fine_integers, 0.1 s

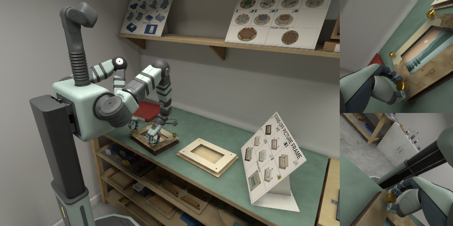R 350 -128 931, 0 1 -100, -100 9 0, 23, tips 12 21 104, 19 58 105, 5 56 105, -8 37 47. L 367 85 932, 1 0 -100, -99 -12 -1, 23, tips 11 -21 104, 20 -56 106, 5 -57 105, -8 -36 47. Base. Camera -343 -886 1617, 66 61 -43, 68 -74 -1
34950,-12768,93055,-21178,23170,79,2331,1215,2107,10426,1935,5760,10528,500,5636,10476,-820,3657,4704,36732,8489,93199,-23478,20754,-90,2319,1122,-2056,10413,2041,-5552,10555,510,-5716,10523,-818,-3569,4708,0,0,0

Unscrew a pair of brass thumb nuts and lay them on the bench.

34948,-12770,93051,-21176,23177,72,3432,1215,1507,10426,1935,6460,10528,500,6336,10476,-820,3457,5004,36733,8511,93201,-23476,20752,-87,3517,1222,-1356,10413,2041,-6352,10555,510,-6416,10523,-818,-3469,5008,3,-10,-2
